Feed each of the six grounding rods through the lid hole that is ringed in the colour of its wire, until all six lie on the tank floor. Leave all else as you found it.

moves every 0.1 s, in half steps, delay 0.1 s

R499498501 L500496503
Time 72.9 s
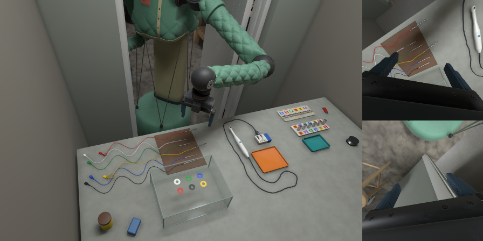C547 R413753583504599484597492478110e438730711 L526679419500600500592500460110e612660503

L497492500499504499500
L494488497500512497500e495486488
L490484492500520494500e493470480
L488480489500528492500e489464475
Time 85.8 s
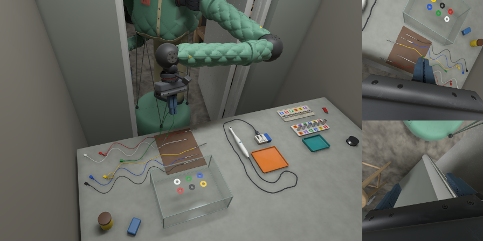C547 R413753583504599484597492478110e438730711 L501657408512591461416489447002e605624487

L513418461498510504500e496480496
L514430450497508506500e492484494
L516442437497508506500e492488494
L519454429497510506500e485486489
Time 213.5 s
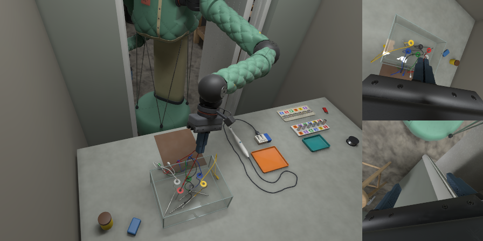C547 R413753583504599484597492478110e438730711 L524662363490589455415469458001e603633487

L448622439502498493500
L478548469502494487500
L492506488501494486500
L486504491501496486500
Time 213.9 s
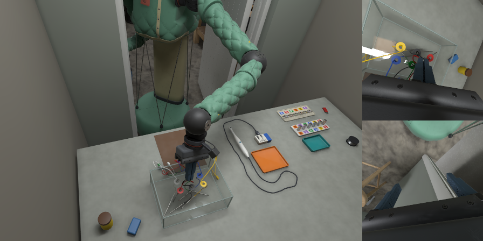C547 R413753582504599484597492478110e438730711 L516684352496590457414475456002e591641481

R498498504 L484510488501494486500
L485518486502494485500
R499500499 L487518485502494485500
L489516488504494486500
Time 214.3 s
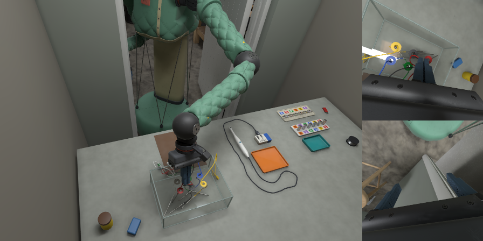C547 R413753583504599484597492478110e438730711 L514687349507591459413485452002e582641477

L489512491502494487500
L489510491501494486500
L488506489502494485500
L488500489504494486500
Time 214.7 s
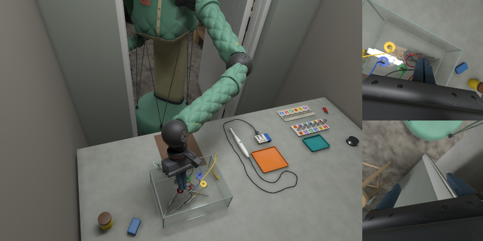C547 R413753583504599484597492478110e438730711 L511691346518590461415495448002e573641473

L493496495500498492500
hold
hold
L500496503
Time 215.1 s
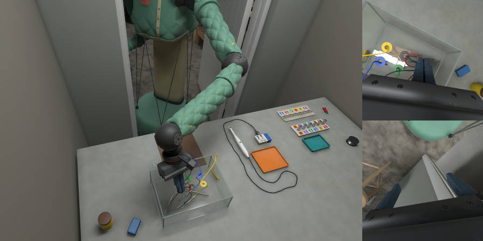C547 R413753583504599484597492478110e438730711 L510691345523590463415500447001e567641471

hold
L497496503
hold
hold
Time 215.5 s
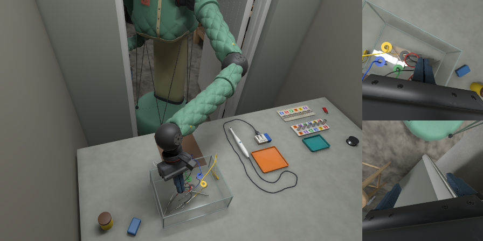C547 R413753583504599484597492478110e438730711 L510692345523590462415500447001e567641471

L479494495
L457494485
L443494481
L447494483
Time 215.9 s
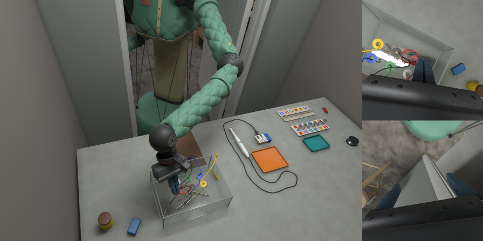C547 R413753583504599484597492478110e438730711 L504691342523590463415500447001e562640470

L447494483
L454494485
L469494493
L489494499
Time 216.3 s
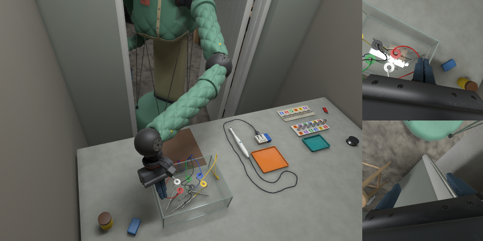C547 R413753583504599484597492478110e438730711 L494691338523590463415500447001e549639467

hold
hold
L500496503
hold
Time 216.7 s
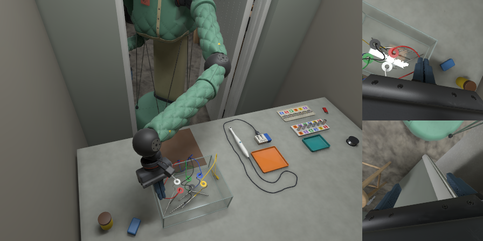C547 R413753583504599484597492478110e438730711 L494691338523590462415500447001e547639467

hold
L500496503
hold
hold
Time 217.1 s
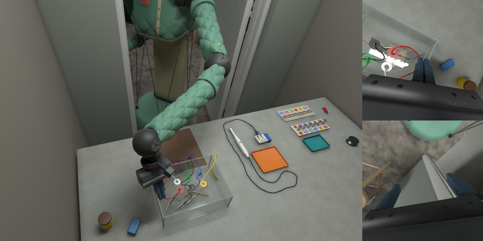C547 R413753583504599484597492478110e438730711 L494691338523590462415500447001e547639467

hold
hold
L487478498500500503500e473486494
L475460493497502506500
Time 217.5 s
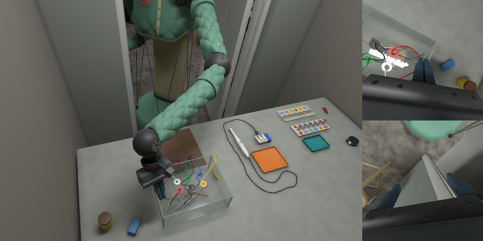C547 R413753583504599484597492478110e438730711 L494691338523590463415500447001e547639467

L475444493497504508500
L487442498498504510500
L507434505498504510500
L522436512497504508500
